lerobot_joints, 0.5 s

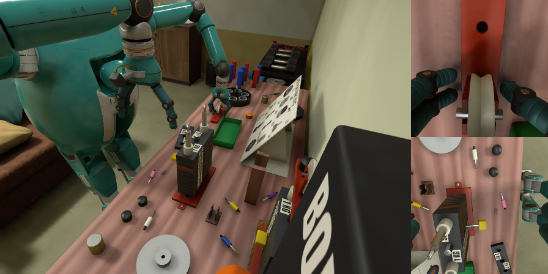R joints 104 72 -71 117 110 -94 -111, 383 -190 339, 0 -1 -100, -100 0 0, 123, tips 0 -70 146, 12 69 147, -12 69 147. L joints 89 83 -122 101 -85 40 31, 379 438 20, 0 0 -100, 100 0 0, 42, tips 0 30 145, 12 -30 146, -12 -30 147. Torso joints 480. Base. Camera 675 -569 623, -28 75 -60, 93 37 4
{"right_j1.pos": 104.3, "right_j2.pos": 72.0, "right_j3.pos": -71.2, "right_j4.pos": 116.7, "right_j5.pos": 110.3, "right_j6.pos": -94.0, "right_j7.pos": -111.1, "right_grip.pos": 97, "right_thumb_x.pos": 0.0, "right_thumb_y.pos": -70.5, "right_thumb_z.pos": 145.6, "right_index_x.pos": 11.5, "right_index_y.pos": 69.1, "right_index_z.pos": 147.0, "right_middle_x.pos": -11.5, "right_middle_y.pos": 69.4, "right_middle_z.pos": 146.6, "left_j1.pos": 88.6, "left_j2.pos": 82.6, "left_j3.pos": -122.2, "left_j4.pos": 100.5, "left_j5.pos": -85.3, "left_j6.pos": 39.8, "left_j7.pos": 30.7, "left_grip.pos": 34, "left_thumb_x.pos": 0.0, "left_thumb_y.pos": 29.5, "left_thumb_z.pos": 145.1, "left_index_x.pos": 11.5, "left_index_y.pos": -29.9, "left_index_z.pos": 146.3, "left_middle_x.pos": -11.5, "left_middle_y.pos": -29.8, "left_middle_z.pos": 146.5, "t1.pos": 479.7, "forward.pos": 0.0, "left.pos": 0.0, "turn_left.pos": 0.0}

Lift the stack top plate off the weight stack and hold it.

{"right_j1.pos": 108.6, "right_j2.pos": 51.7, "right_j3.pos": -74.7, "right_j4.pos": 101.3, "right_j5.pos": 107.5, "right_j6.pos": -92.8, "right_j7.pos": -106.3, "right_grip.pos": 97, "right_thumb_x.pos": 0.0, "right_thumb_y.pos": -70.4, "right_thumb_z.pos": 145.6, "right_index_x.pos": 11.5, "right_index_y.pos": 69.0, "right_index_z.pos": 147.1, "right_middle_x.pos": -11.5, "right_middle_y.pos": 69.3, "right_middle_z.pos": 146.7, "left_j1.pos": 100.4, "left_j2.pos": 91.7, "left_j3.pos": -122.2, "left_j4.pos": 107.4, "left_j5.pos": -82.1, "left_j6.pos": 51.3, "left_j7.pos": 28.1, "left_grip.pos": 95, "left_thumb_x.pos": 0.0, "left_thumb_y.pos": 68.3, "left_thumb_z.pos": 146.2, "left_index_x.pos": 11.5, "left_index_y.pos": -69.4, "left_index_z.pos": 146.9, "left_middle_x.pos": -11.5, "left_middle_y.pos": -68.9, "left_middle_z.pos": 146.7, "t1.pos": 480.1, "forward.pos": -0.2, "left.pos": 0.1, "turn_left.pos": 0.0}
